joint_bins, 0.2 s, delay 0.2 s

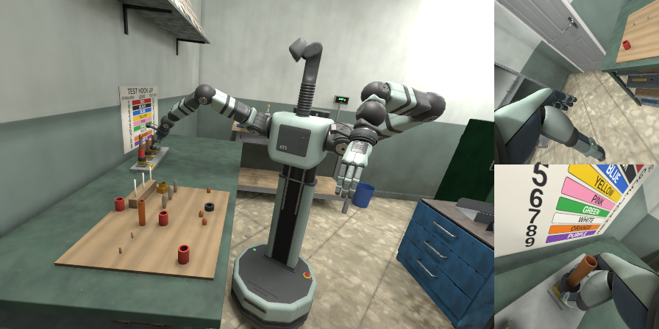R joints 124 34 -62 84 -5 -11 86, 270 -763 64, 27 -21 -94, -62 -78 0, 30, tips 12 18 104, 20 61 105, 5 60 105, -8 36 47. L joints 151 49 50 110 65 -8 -33, 504 266 242, 0 0 -100, -100 0 0, 81, tips 13 10 103, 18 -89 104, 3 -89 105, -11 -90 102. Torso joints 705. Base. Camera 1087 291 455, -83 -44 -34, -50 86 11

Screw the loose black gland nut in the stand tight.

137 147 105 123 72 159 61 107 128 126 128 128 129 128 128 130 128 128 128 128 128 128 128 128 128 128 128 255 128 128 128 128 128 128 128 128 128 128 128 128 128 128 128 128
